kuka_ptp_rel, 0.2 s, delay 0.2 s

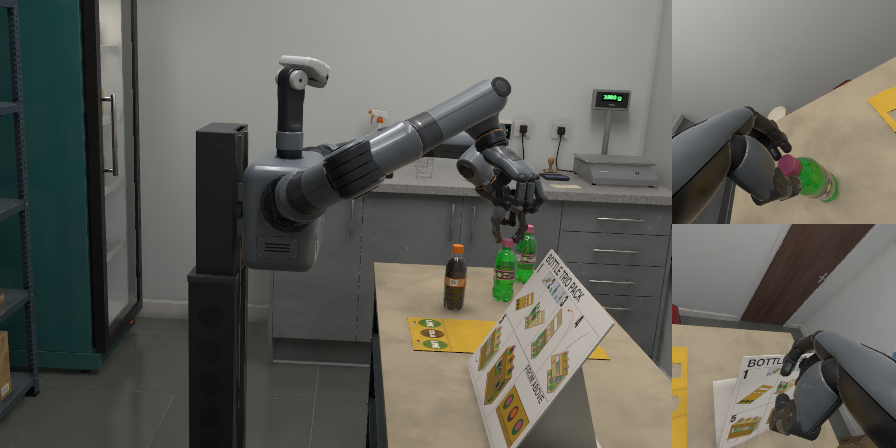R joints 101 86 -68 99 -102 102 -107, 540 -279 339, 0 0 -100, 73 -68 0, 12, tips 17 27 107, 26 66 109, 6 44 75, -13 40 67. L joints 82 70 -68 98 -113 77 -115, 612 173 175, 0 0 -100, -96 -27 0, 32, tips 17 -23 124, 26 -71 124, 6 -71 124, -13 -40 67. Torso joints 614. Base. Camera 251 -1788 663, -5 97 -24, 100 6 4

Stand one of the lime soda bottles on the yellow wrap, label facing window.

R: GRIP(11.9)
L: GRIP(5.8)
L: SET_thumb({thumb_x 1.9, thumb_y -16.2, thumb_z -6.7})
L: SET_index({index_x 0.5, index_y 3.9, index_z -2.8})
L: SET_middle({middle_x 0.0, middle_y 4.8, middle_z -3.7})
L: SET_ring({ring_x 0.2, ring_y 0.0, ring_z -3.7})
